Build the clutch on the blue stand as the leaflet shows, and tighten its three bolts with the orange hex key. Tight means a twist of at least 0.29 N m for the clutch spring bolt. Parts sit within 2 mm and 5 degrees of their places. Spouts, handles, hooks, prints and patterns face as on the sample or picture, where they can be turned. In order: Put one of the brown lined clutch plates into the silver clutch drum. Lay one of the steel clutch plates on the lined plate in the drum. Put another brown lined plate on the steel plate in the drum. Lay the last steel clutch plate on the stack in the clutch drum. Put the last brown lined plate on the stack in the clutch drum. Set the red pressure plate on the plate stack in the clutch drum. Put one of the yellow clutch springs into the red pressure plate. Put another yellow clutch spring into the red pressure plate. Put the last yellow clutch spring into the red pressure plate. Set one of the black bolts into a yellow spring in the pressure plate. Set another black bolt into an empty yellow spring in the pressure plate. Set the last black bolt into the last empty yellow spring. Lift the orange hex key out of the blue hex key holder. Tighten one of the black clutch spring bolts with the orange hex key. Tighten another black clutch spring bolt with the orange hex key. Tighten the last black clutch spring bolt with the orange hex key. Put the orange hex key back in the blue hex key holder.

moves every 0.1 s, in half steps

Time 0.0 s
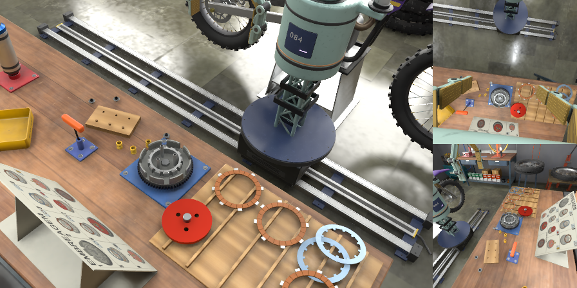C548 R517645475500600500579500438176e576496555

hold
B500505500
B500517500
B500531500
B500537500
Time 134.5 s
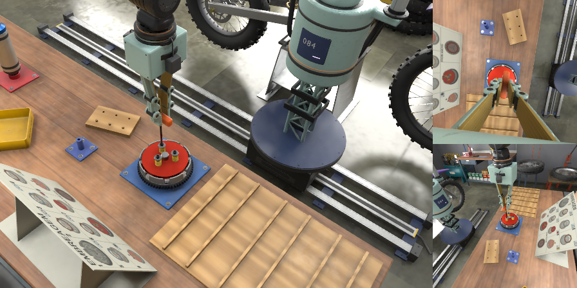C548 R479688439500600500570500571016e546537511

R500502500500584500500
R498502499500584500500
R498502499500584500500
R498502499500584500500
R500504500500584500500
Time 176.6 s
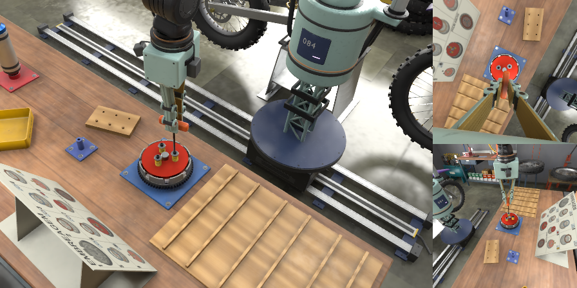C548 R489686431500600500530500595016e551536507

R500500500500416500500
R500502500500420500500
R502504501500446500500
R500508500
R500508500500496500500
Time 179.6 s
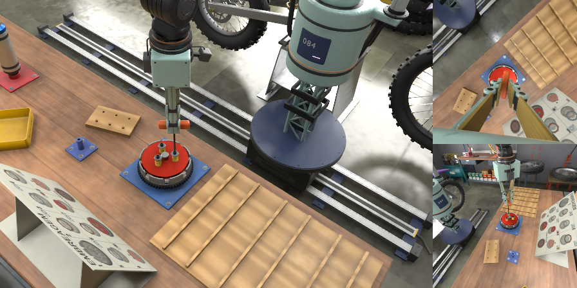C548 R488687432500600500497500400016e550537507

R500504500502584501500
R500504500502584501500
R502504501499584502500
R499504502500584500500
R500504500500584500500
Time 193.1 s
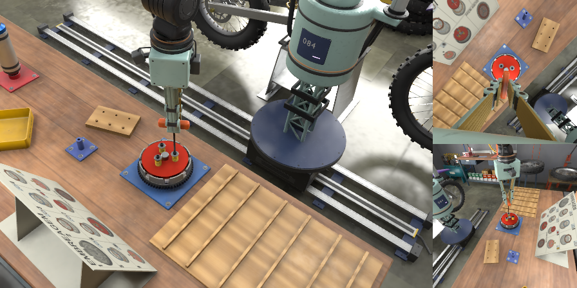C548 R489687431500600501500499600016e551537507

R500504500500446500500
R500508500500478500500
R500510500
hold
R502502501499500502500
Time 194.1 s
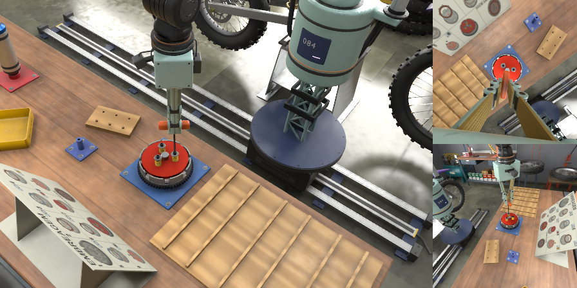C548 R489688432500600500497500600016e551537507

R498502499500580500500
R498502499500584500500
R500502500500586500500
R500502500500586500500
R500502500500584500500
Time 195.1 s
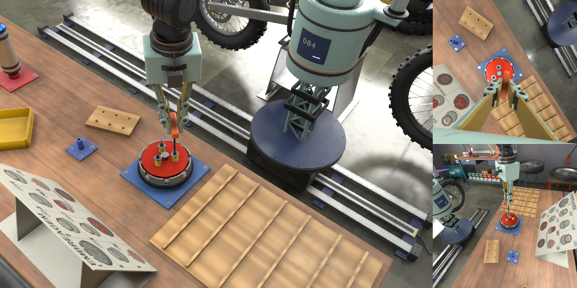C548 R489688431500600500600500509016e551537507

R499504502500584500500
R498504499500584500500
R500504500500584500500
R500504500500584500500
R499504502500584500500
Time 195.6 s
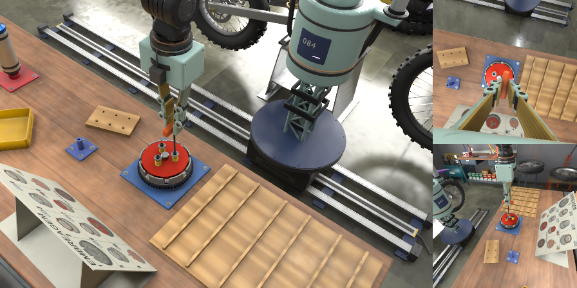C548 R488688431500600500578500438016e551537507

R500504500500584500500
R500504500500584500500
R500504500500584500500
R499504502500584500500
R499504502500584500500
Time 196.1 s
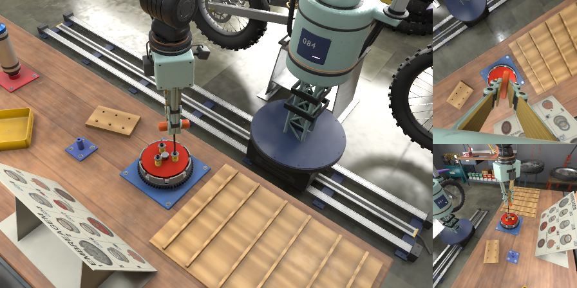C548 R488688431500600500514500401016e550537507

R502504501500584500500
R500504500500584500500
R500504500500584500500
R502504501500586500500
R500504500500584500500
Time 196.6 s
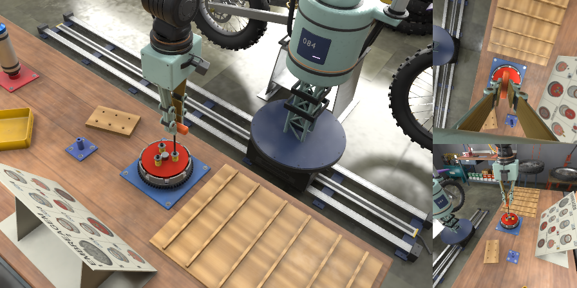C548 R488688432500600500442500419016e551537507

R500506500500584500500
R500506500500584500500
R500506500500584500500
R500506500500584500500
R502506501500584500500
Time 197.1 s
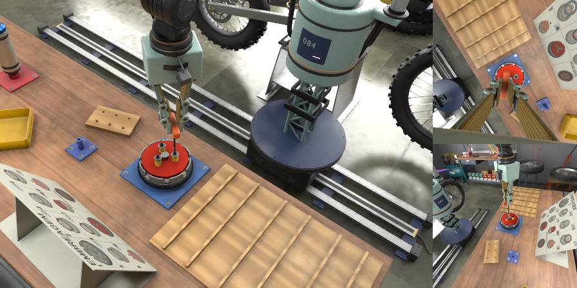C548 R488688432500600500402500481016e550537507

R500506500500584500500
R500506500500584500500
R500506500500582500500
R500506500500558500500
hold
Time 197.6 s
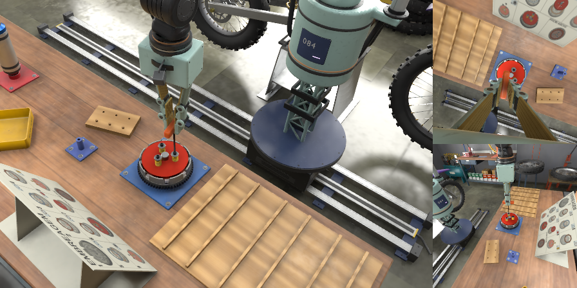C548 R488688432501600500410501543016e550537507

hold
hold
R501498498
R500492500502494501500
R500492500500466500500
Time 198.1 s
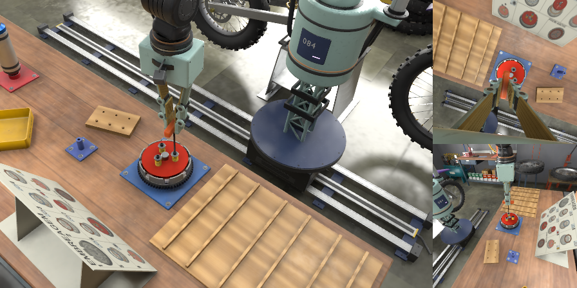C548 R489687432500600500408500540016e551537507

R500496500500434500500
R498500499500418500500
R500500500500416500500
R500498500500416500500
R500500500500416500500
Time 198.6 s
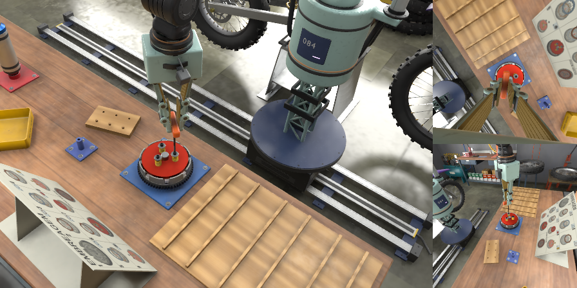C548 R489687432500600500405500469016e551536507

R498500499500416500500
R498500499500416500500
R500500500500416500500
R500500500500416500500
R500500500500416500500
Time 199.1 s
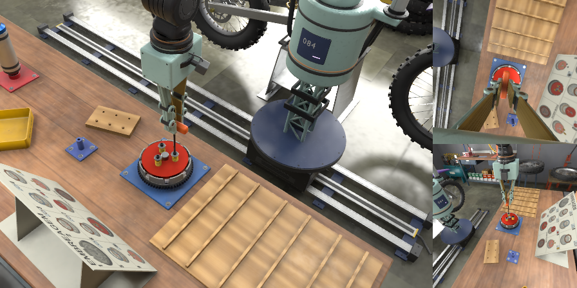C548 R488687432500600500453500412016e551536507

R498500499500416500500
R500498500500416500500
R500500500500416500500
R500500500500416500500
R500500500500416500500
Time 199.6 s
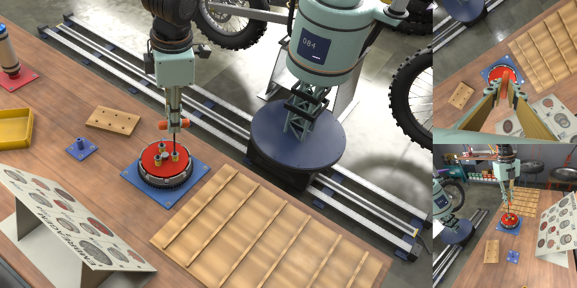C548 R488687432500600500526500404016e551536507

R500500500501416498500
R501500498500416500500
R500500497500416500500
R501500498500416500500
R500500500500416500500
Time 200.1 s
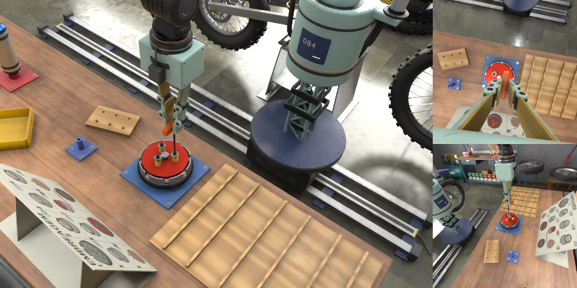C548 R488687431500600500586500448016e551537507

R500500500500416500500
R500498500500416500500
R500500500500416500500
R502502501500416500500
R502500501500416500500
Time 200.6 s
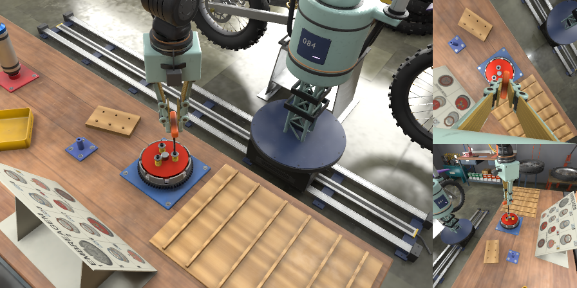C548 R489687431500600500598500521016e551537507

R500500500500416500500
R500500500500416500500
R500500500500416500500
R502498501500416500500
R502498501500416500500
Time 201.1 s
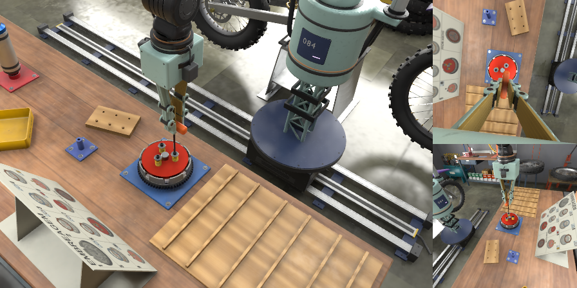C548 R489687431500600500556500583016e551536507

R500500500500416500500
R500500500500416500500
R500500500500416500500
R500500500500420500500
R500504500500446500500
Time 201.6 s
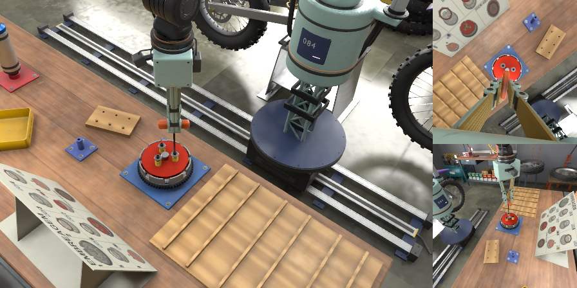C548 R489687431500600500487500599016e551536507

R500510500
R500510500500496500500
hold
hold
hold
R500502500500534500500
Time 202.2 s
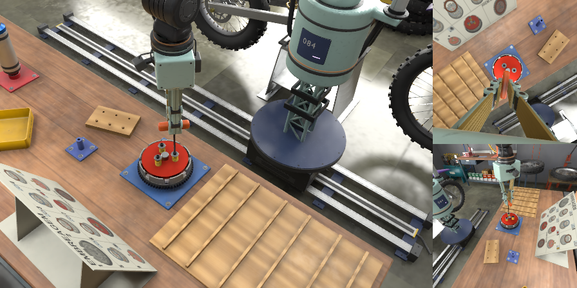C548 R489688431500600500482500598016e551537507

R500502500500568500500
R500502500500584500500
R500502500500586500500
R500502500500586500500
R500502500500584500500
